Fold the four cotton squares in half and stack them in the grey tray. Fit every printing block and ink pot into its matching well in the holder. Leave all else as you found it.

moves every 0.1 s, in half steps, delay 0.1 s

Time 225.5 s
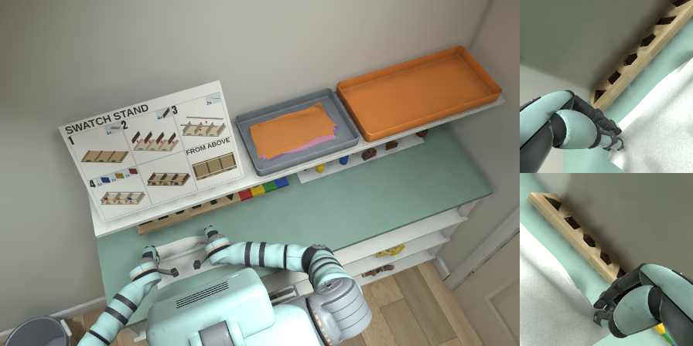C558 R446840395497600508468492594000t511536602i518546604m504546604e528786357 L400840380497600508532508406000t515465606i520455606m503460605e376786288

R514460492508500501500 L512460492507500503500
R519460490508498501500 L519458490509498504500
R521458489507498503500e529498503 L522456487509498504500
R525456490509500504500e531496503 L524456488507498503500
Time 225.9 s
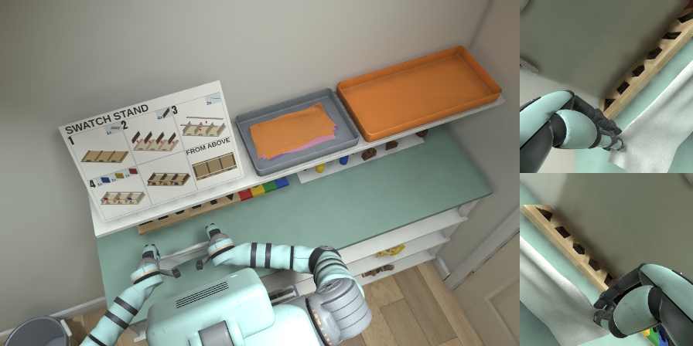C558 R449831394495599513468486594000t511536602i518546604m504546604e533787356 L403831378495599514532515406000t515465606i520455606m503460605e376787285

R525456490509500504500 L524456488507498503500
R523458490509498504500 L524456488509500504500e504504495
R523460492510498502500 L523458490509500504500e503504497
R517468494 L516468491507500503500
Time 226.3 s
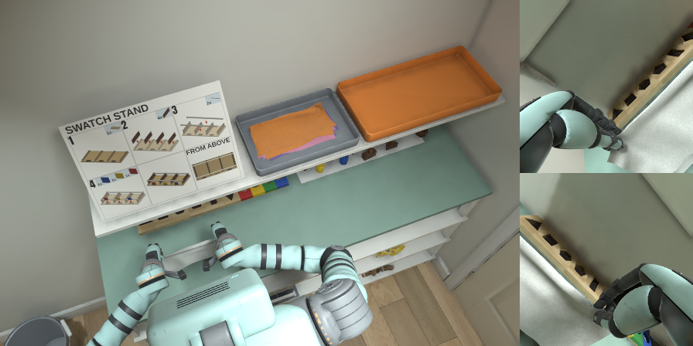C558 R454822392492598520467478592000t511536602i518546604m504546604e540786356 L408822376492598520532522408000t515465606i520455606m503460605e377789283

R512480496504500501500 L511480494
R506490496
hold
hold
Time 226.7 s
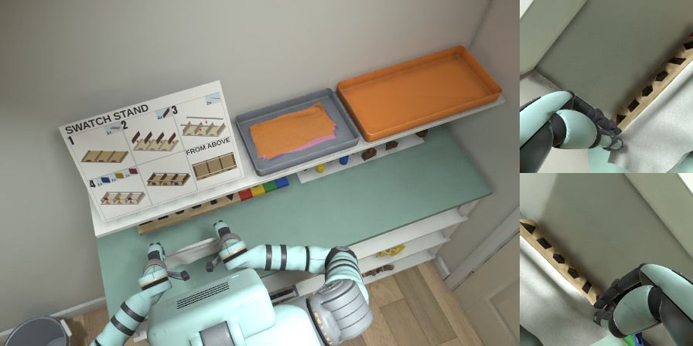C558 R457818392491597523467475591000t511536602i518546604m504546604e543786355 L410818375492597523532524408000t515465606i520455606m503460605e378789283

hold
hold
hold
hold
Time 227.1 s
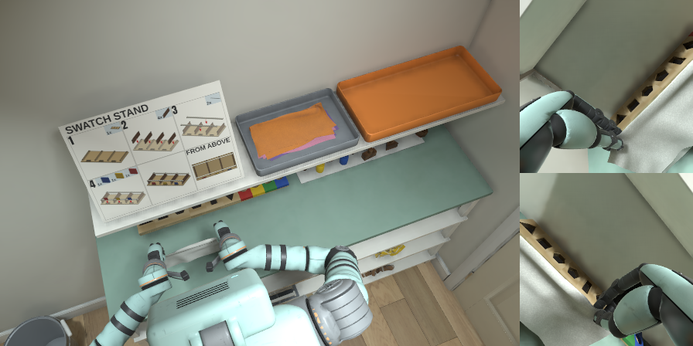C558 R456818392491597523467476591000t511536602i518546604m504546604e543786355 L410818375492597522532524408000t515465606i520455606m503460605e378789283

hold
hold
hold
hold
